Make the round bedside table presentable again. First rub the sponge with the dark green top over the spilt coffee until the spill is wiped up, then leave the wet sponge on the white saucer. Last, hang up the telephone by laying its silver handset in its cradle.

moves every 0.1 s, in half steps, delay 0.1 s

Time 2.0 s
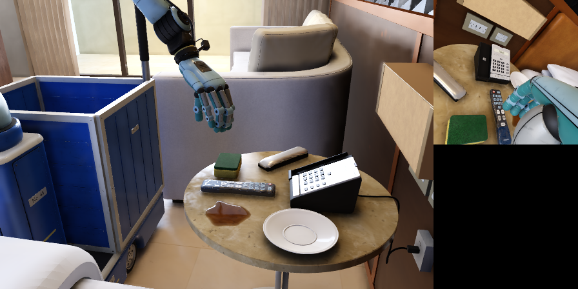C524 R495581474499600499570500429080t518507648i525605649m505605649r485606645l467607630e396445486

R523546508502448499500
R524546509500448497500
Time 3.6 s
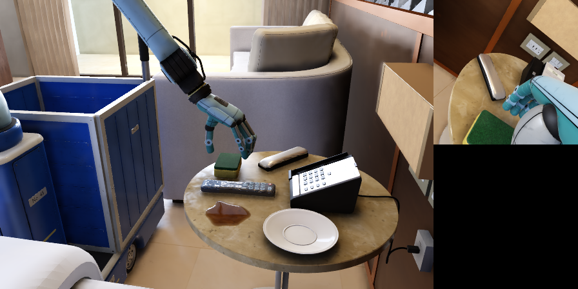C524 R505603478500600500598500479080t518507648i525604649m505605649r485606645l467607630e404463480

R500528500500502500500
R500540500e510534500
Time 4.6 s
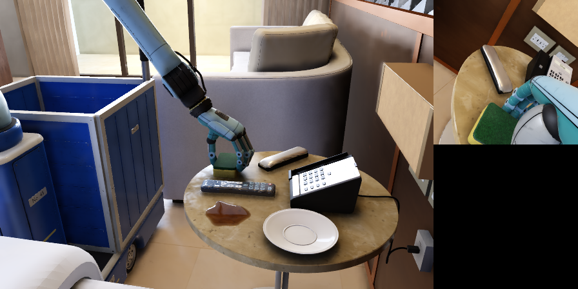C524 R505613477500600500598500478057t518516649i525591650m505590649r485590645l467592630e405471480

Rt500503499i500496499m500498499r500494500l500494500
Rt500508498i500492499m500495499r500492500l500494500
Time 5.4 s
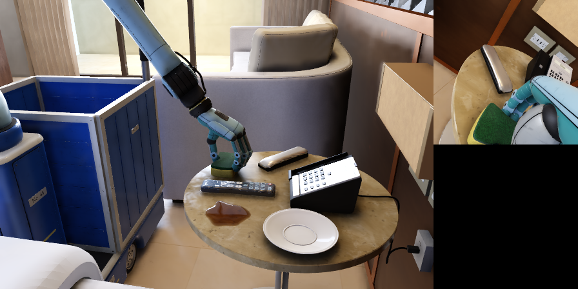C524 R505613477500600500598500478040t519525647i525582649m505583648r485581645l467581630e405471480

Rm500496500r500496500l500498500
R499488498t499507499i500496499
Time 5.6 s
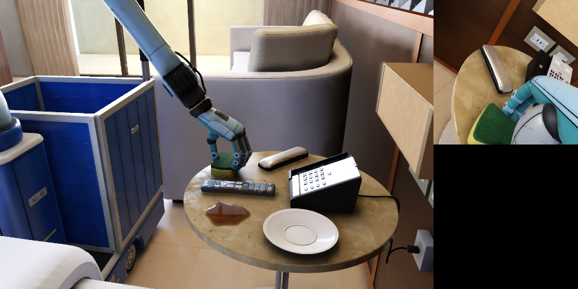C524 R505613477500600500598500478038t519526647i525581649m505582648r485580645l467580630e405471480

R499466498t499505500i500497500m500497500r501496499
R500442480t499504500l500499500
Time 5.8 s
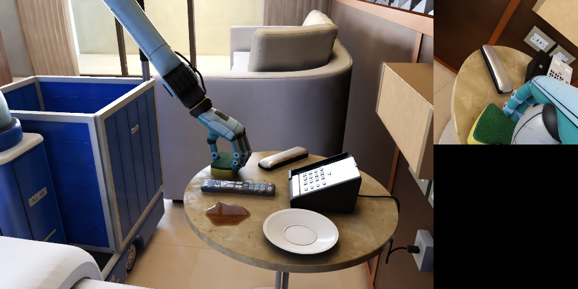C524 R505612477500600500598500478037t519526647i525580649m504581649r485579645l467579630e405471480

R501424452500498500500t499504500i500497500r500496499l500498500
R501432414
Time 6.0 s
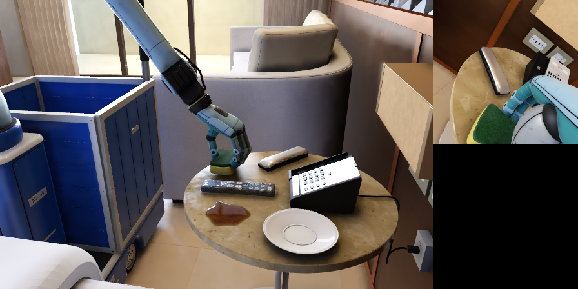C524 R505609477500600500598500478040t519523648i525581649m504581649r485578645l467578630e405468480

R501454384500494500500
R501478364500494500500t499506499
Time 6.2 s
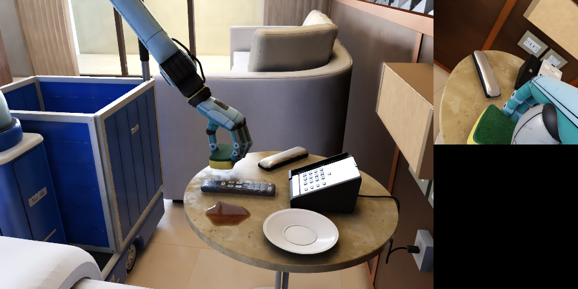C524 R505602471500600500598500479042t519521648i525581650m504581649r485577645l467577630e403463477

R498494354500492500500i500497499
R498498351500492500500t499506499
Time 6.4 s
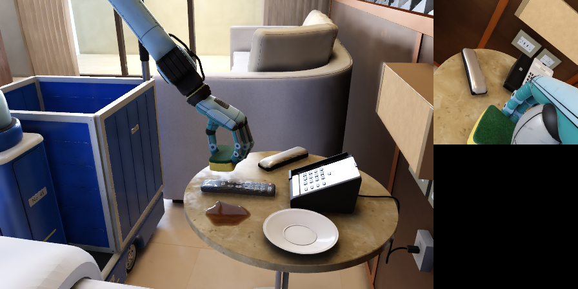C524 R505600461500600500598500481042t519521649i525581650m504581649r485577645l467577630e402462472

R498500351e498520427
R500510360498494501500i500498500e498530431
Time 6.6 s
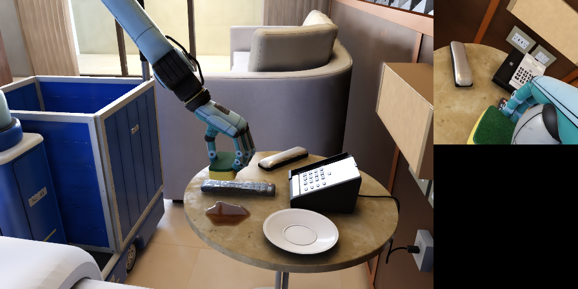C524 R505600449500600500599500483043t518520648i525581649m504581649r485577645l467577630e401463466

R499528376498494501500t499506500r501497500e503544438
R500548403e506558451
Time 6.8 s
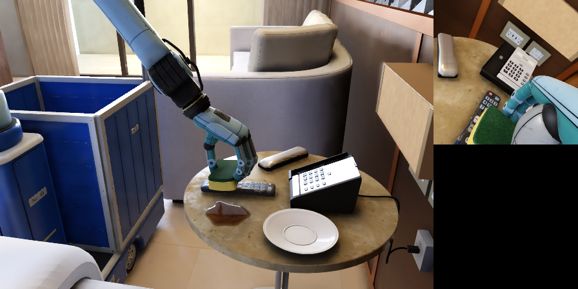C524 R505600438500600501599500484043t518520648i525581649m504581649r485577645l467577630e401465460

R499562436e506566465
R499566466e506566481
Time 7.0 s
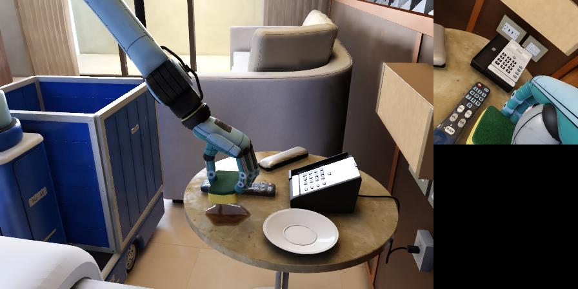C524 R505603429499600500599501486045t518519649i525582650m504581649r485577645l467577630e402469456

R499560486499500498500e502558493
R499544496
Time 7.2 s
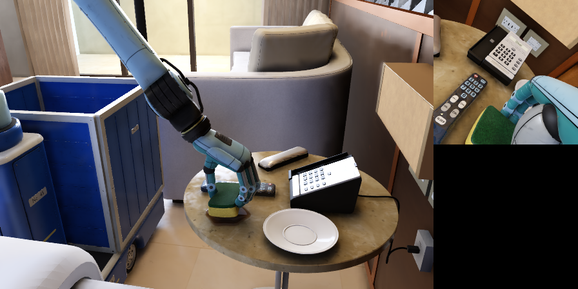C524 R505609425499600501599501487045t518519649i525582650m504581649r485576646l467577630e403474453

hold
hold
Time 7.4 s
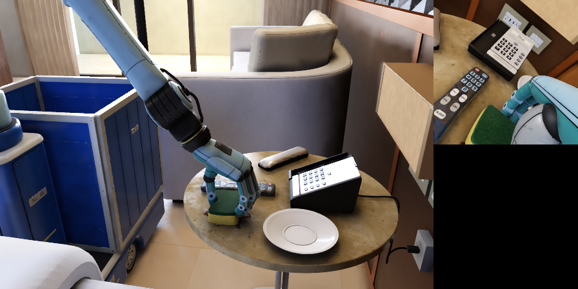C524 R505613424500600500599501487045t518519649i525582650m504581649r485576646l467577630e403478453

hold
hold
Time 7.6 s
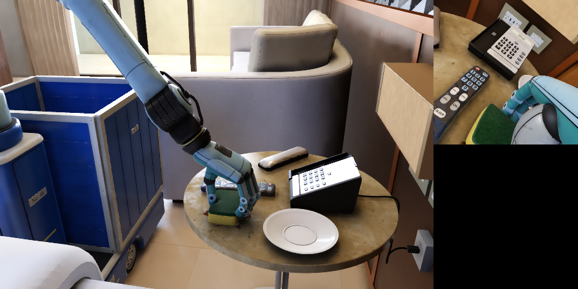C524 R505613424500600500599500487045t518519649i525582650m504580649r485576646l467577630e403479453

R487506500
R477506502
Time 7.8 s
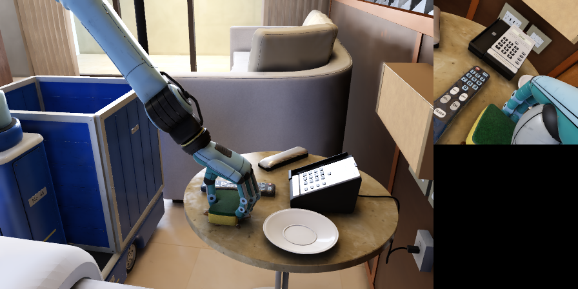C524 R505614424500600500599500487045t518519649i525582650m504580649r485576646l467577630e403479453

R469506508
R469506516
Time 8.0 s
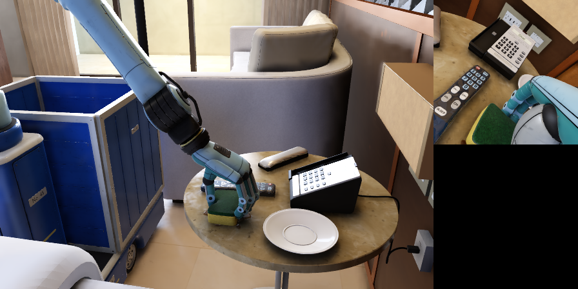C524 R504614424500600500599500487044t519519649i525582650m504581649r485576646l467577630e402479453

R481506522
R498506527
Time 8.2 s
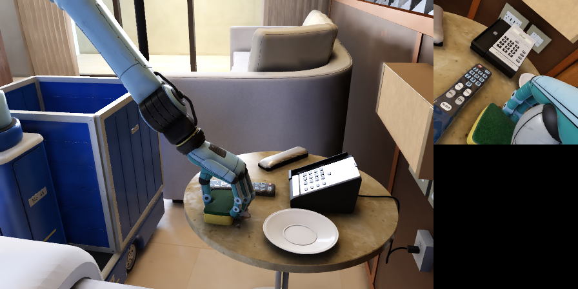C524 R501614425500600500599500487044t518519649i525582650m504581649r485576646l467577630e400479454

R524506522t500507499
R542504513
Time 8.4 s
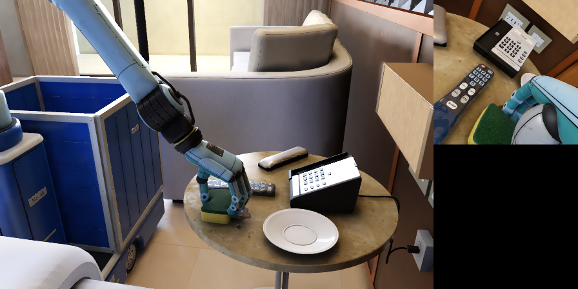C524 R501614426500600500599500487044t518519649i525582650m504580649r485576646l467577630e399479455

R556504501
R558504491
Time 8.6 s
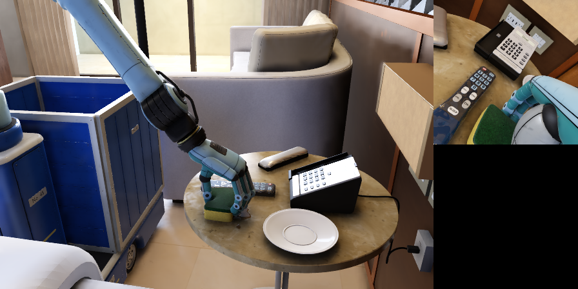C524 R503614428500600500599500487045t518518649i525581650m504580649r485576646l467577630e401479455

R553504480
R541504474
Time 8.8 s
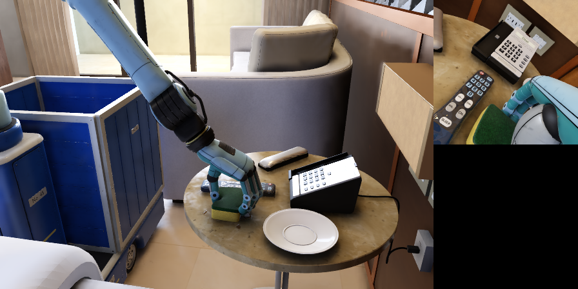C524 R508614427500600500599500487045t519518649i525581650m504580649r485576645l467577630e406479454

R522504469
R504502469
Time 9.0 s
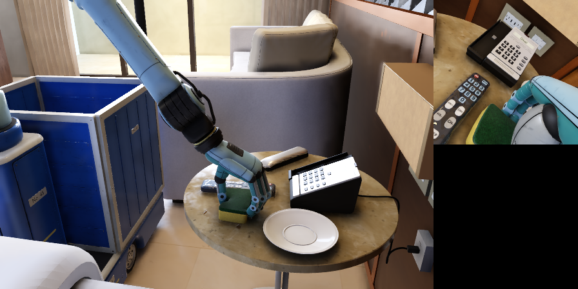C524 R512614425500600500599500487045t519518649i525581650m504580649r485576645l467577630e410479452

R484502472
R468502477
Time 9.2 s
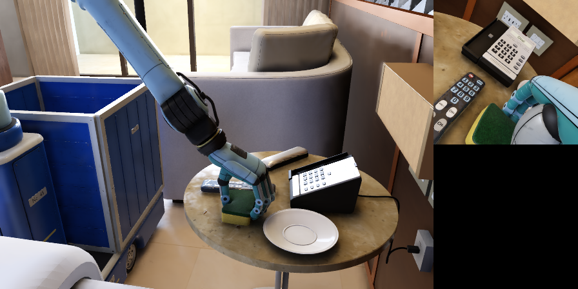C524 R513614423500600500599500487044t520518649i525581650m504580649r485576645l467577630e411479451

R449504486e451508502
R438504494
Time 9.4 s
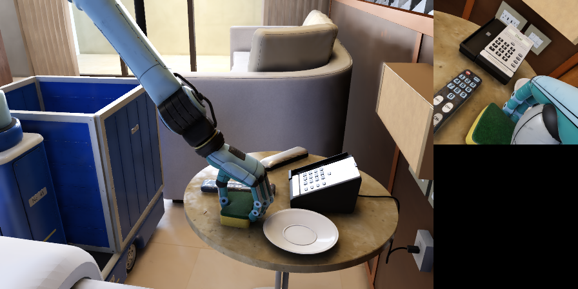C524 R511614421500600500599500487044t520519649i525582650m504580649r485576645l467577630e409479450

R435504506
R436504515
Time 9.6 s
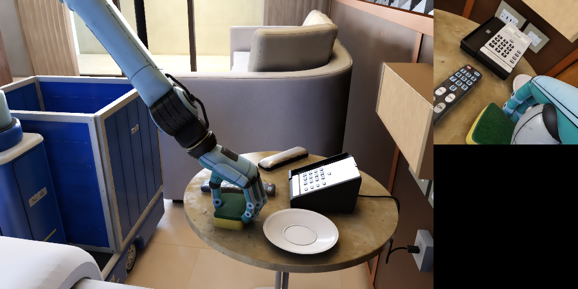C524 R507614420500600500599500487044t520519649i525582650m504580649r485576645l467577630e405480451

R445504524
R457504530
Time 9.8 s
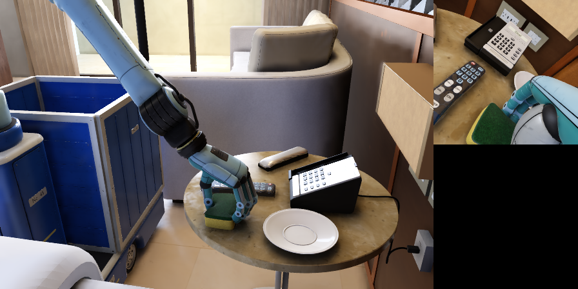C524 R502614421500600500599500487044t519520649i525582650m504580649r485576646l467577630e400480452

R475506534
R492506533
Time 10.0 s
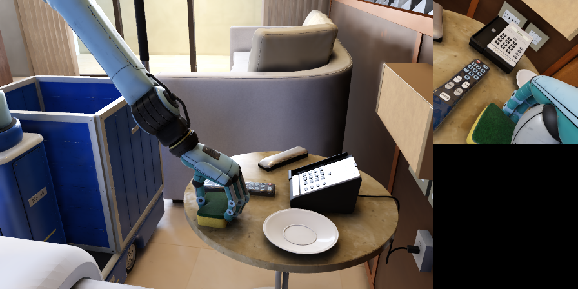C524 R498614423501600500599499487044t519520649i525582650m504580649r485576646l467577630e397479454

R513506530
R532504526
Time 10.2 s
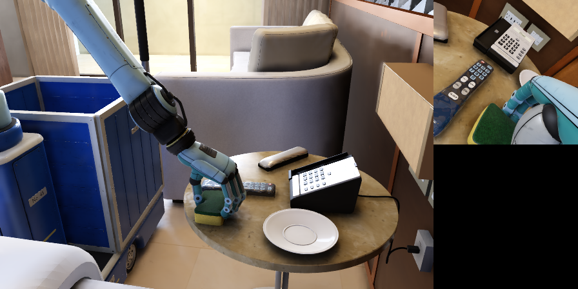C524 R497614425500600500599500487044t519520649i525582650m504580649r485576646l467577630e396479455

R549504518
R559504508
